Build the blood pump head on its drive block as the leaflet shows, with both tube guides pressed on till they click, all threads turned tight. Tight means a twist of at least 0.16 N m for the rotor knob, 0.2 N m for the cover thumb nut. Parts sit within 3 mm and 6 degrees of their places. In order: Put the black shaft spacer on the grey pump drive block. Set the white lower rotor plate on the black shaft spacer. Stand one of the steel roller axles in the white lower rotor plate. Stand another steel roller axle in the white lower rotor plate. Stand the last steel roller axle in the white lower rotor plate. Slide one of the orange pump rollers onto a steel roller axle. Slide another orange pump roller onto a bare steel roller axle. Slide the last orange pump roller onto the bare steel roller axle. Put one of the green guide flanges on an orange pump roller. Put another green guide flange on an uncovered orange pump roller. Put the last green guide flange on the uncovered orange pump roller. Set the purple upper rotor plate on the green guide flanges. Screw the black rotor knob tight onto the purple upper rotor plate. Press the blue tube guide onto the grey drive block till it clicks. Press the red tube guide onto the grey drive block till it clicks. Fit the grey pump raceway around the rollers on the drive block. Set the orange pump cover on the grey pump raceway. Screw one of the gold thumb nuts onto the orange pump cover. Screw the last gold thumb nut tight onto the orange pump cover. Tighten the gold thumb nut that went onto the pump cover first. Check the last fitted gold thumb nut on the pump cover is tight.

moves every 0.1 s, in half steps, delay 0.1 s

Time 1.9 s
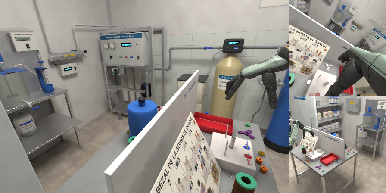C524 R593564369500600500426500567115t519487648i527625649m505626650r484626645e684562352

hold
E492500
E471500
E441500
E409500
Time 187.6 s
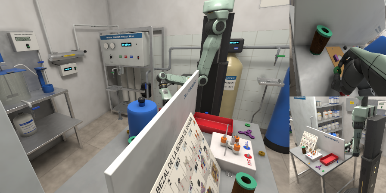C524 R538637498503600498513498401013t522534629i523578630m508553578r487550570e612595543

R477426428492502487500
R481428428492502487500
R483428428494502485500
R483428426496500484500
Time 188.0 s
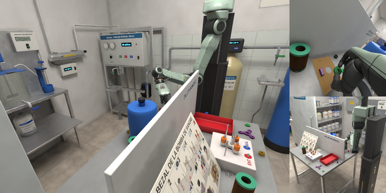C524 R534621482514599494511492401013t522534629i523578630m508553578r487550570e599591537

R483428426496500486500
R485428425499502488500
R484428423501502488500
R482430424501500488500
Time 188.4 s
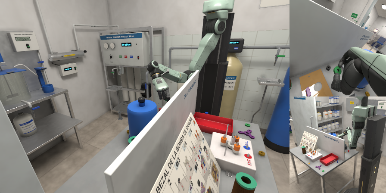C524 R531604465524597493510490401013t522534629i523578630m508553578r487550570e586585529

R482430424501500488500
R482430424503502490500
R484430423503502494500
R490430423503502496500
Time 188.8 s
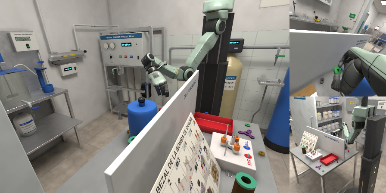C524 R527588448532594495508492401013t522534629i523578630m508553578r487550570e573574517

R494430420506502497500
R500430419508502501500
R508430420509504505500
R518434419509506507500
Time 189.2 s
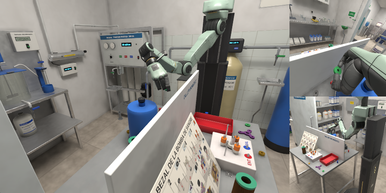C524 R527573430534594500507498400013t522534629i523578630m508553578r487550570e565560504

R530440416509506511500
R541452412514506514500
R554470413518506518500
R564490415521506522500
